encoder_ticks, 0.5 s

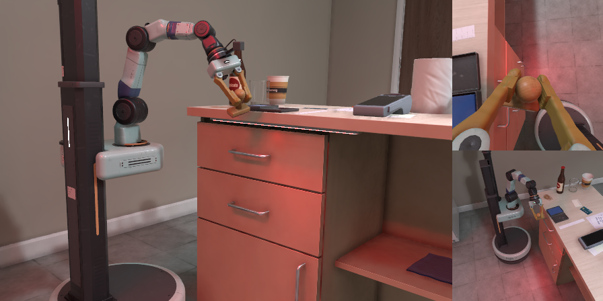R joints 64 3 91 -13 53 -131, 184 -349 821, 8 -57 -82, -94 24 -25, 21. Torso joints 412. Camera -667 -1103 859, 72 68 -16, 69 -72 1
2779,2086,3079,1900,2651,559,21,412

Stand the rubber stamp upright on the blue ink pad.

2509,2097,3008,1616,2700,723,1,412
